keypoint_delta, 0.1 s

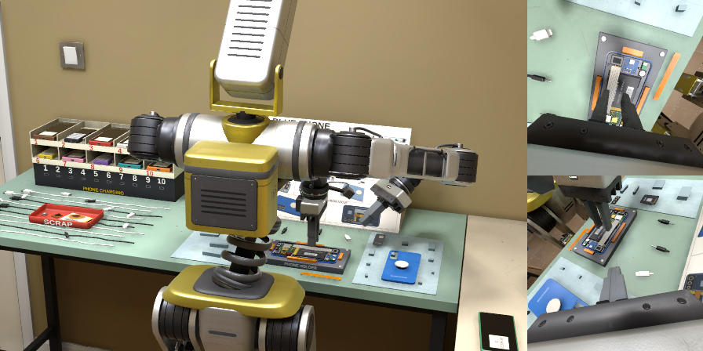R 275 793 1844, -71 64 -28, -37 0 93, 0. L 136 817 1774, 0 100 1, -28 1 -96, 22. Base. Camera 871, 0 34 94, 100 -1 0

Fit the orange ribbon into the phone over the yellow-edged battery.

R500500500 L505494463500499501500499501 B500500500
